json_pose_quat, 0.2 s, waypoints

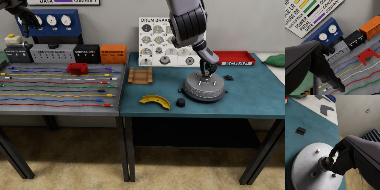R 228 -535 123, 0 1 -100, -38 -92 -1, 9, tips 14 29 124, 22 62 125, 5 43 69, -11 40 61, -27 38 56. L 335 328 300, 0 0 -100, -100 0 0, 96, tips 15 12 123, 26 -105 124, 5 -106 125, -16 -106 122, -40 -102 103. Base. Camera -588 -223 635, 78 1 -63, 1 -100 -1
{"right": {"position": [0.228, -0.535, 0.123], "rotation": [0.006, -0.981, 0.196, 0.000], "gripper": 0.009, "thumb": [0.014, 0.029, 0.124], "index": [0.022, 0.062, 0.125], "middle": [0.005, 0.043, 0.069], "ring": [-0.011, 0.040, 0.061], "little": [-0.027, 0.038, 0.056]}, "left": {"position": [0.335, 0.328, 0.300], "rotation": [0.000, 0.707, -0.707, 0.000], "gripper": 0.096, "thumb": [0.015, 0.012, 0.123], "index": [0.026, -0.105, 0.124], "middle": [0.005, -0.106, 0.125], "ring": [-0.016, -0.106, 0.122], "little": [-0.040, -0.102, 0.103]}, "base": [0.000, 0.000, 0.000]}

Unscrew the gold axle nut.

{"right": {"position": [0.228, -0.537, 0.124], "rotation": [0.004, -0.999, -0.034, -0.003], "gripper": 0.000, "thumb": [0.016, 0.045, 0.119], "index": [0.021, 0.046, 0.120], "middle": [0.005, 0.043, 0.066], "ring": [-0.011, 0.040, 0.058], "little": [-0.027, 0.038, 0.054]}}
